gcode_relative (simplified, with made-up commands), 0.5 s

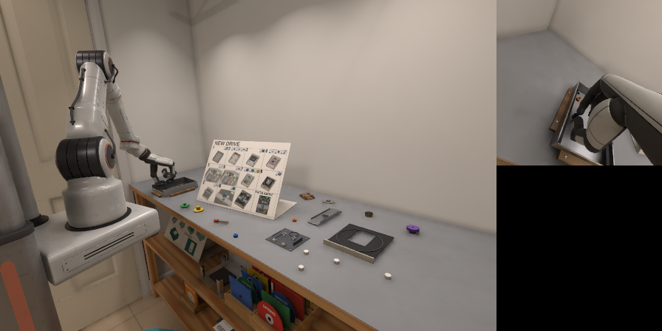R 568 342 33, 7 -3 -100, 95 -30 7, 0, tips 24 52 155, 26 79 157, 9 63 95, -14 60 84, -31 57 76. Base. Camera -264 -755 419, 81 54 -23, 54 -84 -7

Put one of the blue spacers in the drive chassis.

G91 G1 X-3.1 Y-3.4 Z-4.3 A2.4 B0.1 C-0.7 S0.4
M100 (middle) 0.0 0.0 1.1
M100 (ring) 0.2 -0.8 0.9
M100 (little) 0.6 0.0 1.1
